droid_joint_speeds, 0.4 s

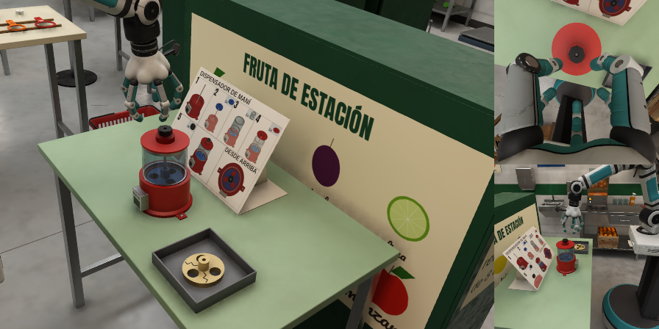R joints -20 15 100 0 57 143, 577 184 309, 13 4 -99, -55 -83 -11, 78, tips 0 -47 146, 44 -15 146, 28 37 147, -27 38 147, -44 -14 147. Torso joints 657. Camera 130 -802 843, 51 67 -54, 83 -56 9

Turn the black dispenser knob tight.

[-0.01, -0.82, 0.90, -0.02, -0.64, -0.64, 0.29, 0.000, -0.036, 0.001, 0.033, -0.012, 0.001, 0.021, 0.029, 0.001, -0.020, 0.027, 0.001, -0.033, -0.012, 0.001, 0.000]
